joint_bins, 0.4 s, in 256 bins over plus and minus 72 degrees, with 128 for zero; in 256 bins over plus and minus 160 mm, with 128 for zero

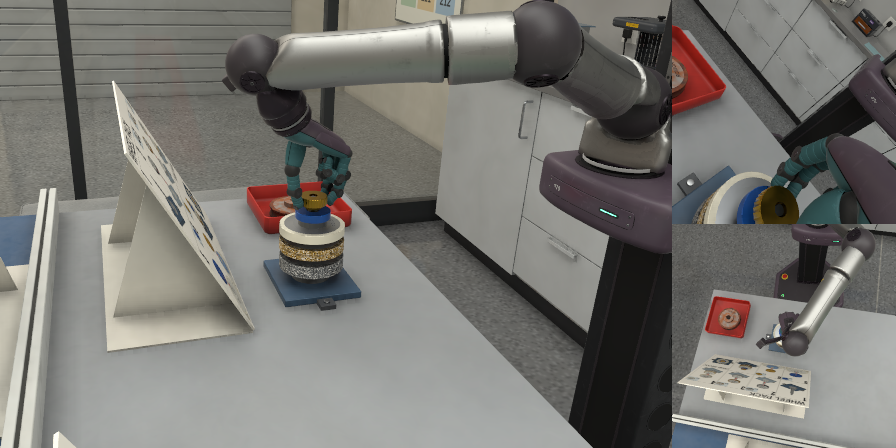R joints -21 71 -66 56 35 109 134, 571 -88 144, 0 0 -100, -97 -26 0, 37, tips 17 19 124, 25 72 126, 7 71 126, -10 43 56, -22 42 51. Torso joints 718. Base. Camera 935 792 504, -38 -84 -39, -92 40 5

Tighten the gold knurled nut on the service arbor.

101 116 126 164 107 71 65 134 128 124 128 128 135 128 128 135 128 128 127 130 128 126 132 128 128 128 128
